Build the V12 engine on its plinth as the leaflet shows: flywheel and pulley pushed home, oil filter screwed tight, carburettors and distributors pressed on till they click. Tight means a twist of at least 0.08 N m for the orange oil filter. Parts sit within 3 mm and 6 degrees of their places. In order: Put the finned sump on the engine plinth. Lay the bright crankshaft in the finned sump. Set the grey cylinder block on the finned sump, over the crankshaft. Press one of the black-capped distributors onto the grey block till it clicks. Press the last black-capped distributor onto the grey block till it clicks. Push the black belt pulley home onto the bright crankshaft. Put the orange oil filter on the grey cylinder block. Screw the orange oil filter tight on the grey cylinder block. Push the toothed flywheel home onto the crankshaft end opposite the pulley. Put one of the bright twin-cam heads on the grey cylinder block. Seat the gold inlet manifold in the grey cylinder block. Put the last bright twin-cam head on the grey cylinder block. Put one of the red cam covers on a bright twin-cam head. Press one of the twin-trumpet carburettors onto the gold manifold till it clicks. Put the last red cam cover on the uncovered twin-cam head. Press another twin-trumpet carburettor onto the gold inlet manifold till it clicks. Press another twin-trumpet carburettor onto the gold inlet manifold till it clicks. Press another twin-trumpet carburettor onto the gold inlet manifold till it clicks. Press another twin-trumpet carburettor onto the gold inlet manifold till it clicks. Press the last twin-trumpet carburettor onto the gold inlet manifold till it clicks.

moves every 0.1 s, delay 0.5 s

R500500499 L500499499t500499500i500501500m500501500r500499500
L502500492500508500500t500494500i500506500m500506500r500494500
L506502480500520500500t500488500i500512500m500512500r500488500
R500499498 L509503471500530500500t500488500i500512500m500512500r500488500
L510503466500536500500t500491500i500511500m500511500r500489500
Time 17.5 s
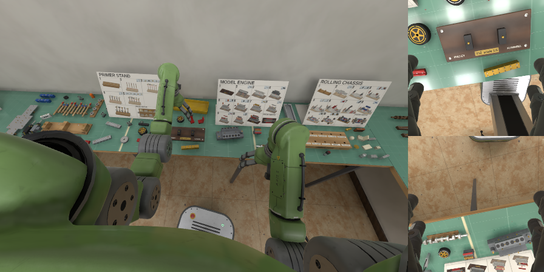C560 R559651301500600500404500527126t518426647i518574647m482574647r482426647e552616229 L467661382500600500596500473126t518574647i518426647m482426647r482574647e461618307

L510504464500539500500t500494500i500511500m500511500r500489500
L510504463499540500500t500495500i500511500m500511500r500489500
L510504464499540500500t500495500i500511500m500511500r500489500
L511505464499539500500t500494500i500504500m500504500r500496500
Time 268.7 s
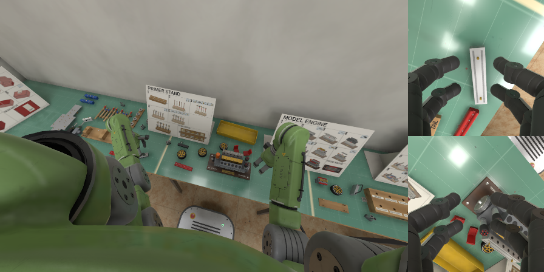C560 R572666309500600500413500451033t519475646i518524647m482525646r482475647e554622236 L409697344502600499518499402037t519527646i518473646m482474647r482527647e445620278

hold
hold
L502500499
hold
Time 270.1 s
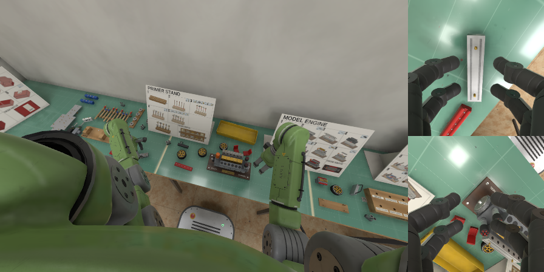C560 R571666309500600500413500451033t519475646i518524647m482525646r482475647e553622236 L405702342500600499521499402037t519527646i518473646m482474647r482527647e444621279

hold
hold
Lt500498500i500502500m500503500r500497500
Lt500492500i500508500m500508500r500491500
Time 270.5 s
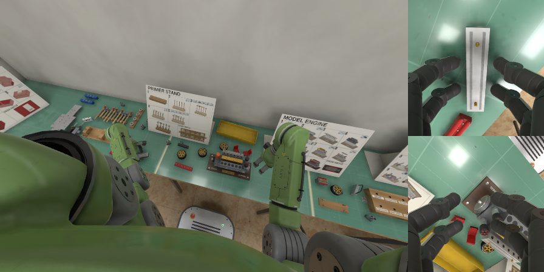C560 R572666309500600499413500451033t519475646i518524647m482525646r482475647e554622236 L403710342500600499521499402037t519527646i518473646m482474646r482527647e443624280

Lt500498499i500503499m500503499r500496499
Lt500491498i500514496m500515496r500485496
Lt500483493i500525490m500526489r500474489
Lt500476490i500532485m500533484r500467484
Lt500480491m500530485
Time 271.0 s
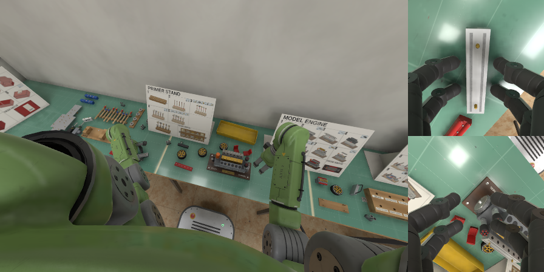C560 R572666309500600499413500451033t519475646i518524647m482525646r482475647e553622236 L403710342500600500521500402036t519526646i518474646m482474647r482526647e443624280

L500499499i500527487m500529486
L500497499
L502484499
L506471501500501500500
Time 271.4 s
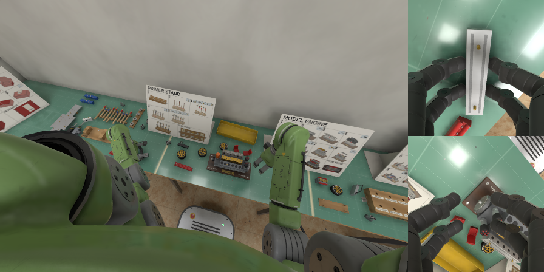C560 R572666309500600499413500451033t519475646i518524647m482525646r482475647e553622236 L404711342500600499521499402020t519519645i518483644m482482645r482518645e443624280

L521470504500508500500
L537475508500515500500
L547479510500518499500
L550481511499519499500
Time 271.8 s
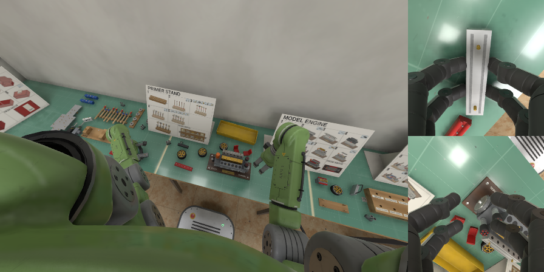C560 R572666309500600499413500451033t519475646i518524647m482525646r482475647e554622236 L404710342500600499521499402018t519518645i518484644m482483645r482517645e443624280

L551483512499520499500
L550483512500520499500
L550482511500520499500
Re500499500 L550482511500520499500e510502503
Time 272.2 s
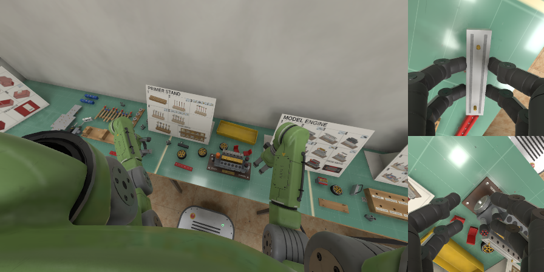C560 R572666309500600499413500451033t519475646i518524647m482525646r482475647e553622236 L417697345500600500503500400018t519518645i518484644m482483645r482517645e448620276

L551482511500520499500e509504506
L551482511500520499500e509499509
L551480509500520499500e510494509
L549480503500521499500e510494506
